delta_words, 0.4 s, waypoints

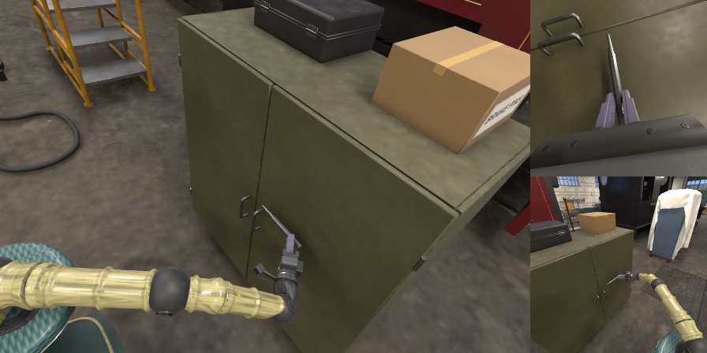R 169 832 579, 15 -1 99, 1 -100 -1, 14. Camera 1577, 7 69 72, 99 -11 0

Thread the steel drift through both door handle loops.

R down 52 tipaway 0 close 14
